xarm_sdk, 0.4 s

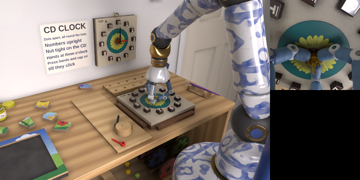R 428 17 30, 0 1 -100, -100 3 0, 16, tips 0 -17 131, 13 6 132, -14 10 132. Base. Camera -166 559 489, 71 -53 -46, -58 -81 3
arm.set_servo_cartesian([428.5, 16.9, 30.4, 179.8, 0.6, -91.9])
arm.set_gripper_position(94)
arm.move_thumb(0.0, -16.9, 130.7)
arm.move_index(12.9, 5.6, 131.8)
arm.move_middle(-13.5, 9.6, 132.5)
base.move(0.0, 0.0, 0.0)

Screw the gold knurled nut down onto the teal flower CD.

arm.set_servo_cartesian([429.2, 16.3, 30.1, 180.1, 0.3, -100.3])
arm.set_gripper_position(6)
arm.move_thumb(0.0, -13.4, 128.9)
arm.move_index(5.7, 3.9, 127.2)
arm.move_middle(-6.9, 4.4, 128.3)
base.move(0.0, 0.2, 0.0)
